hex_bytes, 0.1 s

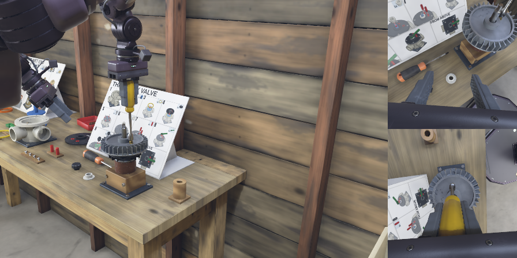R -184 276 1027, 0 100 -1, -67 0 -74, 26. L -397 348 1095, 63 77 15, 23 0 -97, 57. Base. Camera 1373, 1 33 94, 100 -3 0

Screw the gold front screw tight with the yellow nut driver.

7FC8017FF800801547FFF8008008008008008007A3800800800
